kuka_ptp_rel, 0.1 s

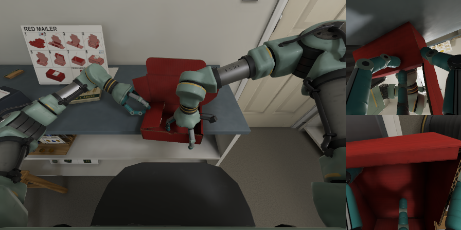R joints 106 19 -113 117 -109 79 115, 409 -46 815, 5 2 -100, -74 68 -2, 121, tips 0 -69 147, 59 34 147, -59 34 147. L joints 67 42 -64 81 -80 94 -5, 498 115 864, -25 -82 -51, 97 -22 -12, 38, tips 0 41 146, 10 -9 140, -22 -14 144. Torso joints 240. Base. Head 0 49. Camera 99 3 1273, 66 0 -75, 0 -100 0

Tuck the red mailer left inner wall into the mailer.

R: PTP_REL {A1 0.03, A2 -0.08, A3 0.07, A4 -0.03, A5 0.05, A6 0.05, A7 0.02}
R: GRIP(105.6)
L: PTP_REL {A1 -0.17, A2 0.94, A3 0.18, A4 3.11, A5 -1.86, A6 -2.86, A7 1.97}
L: GRIP(43.0)
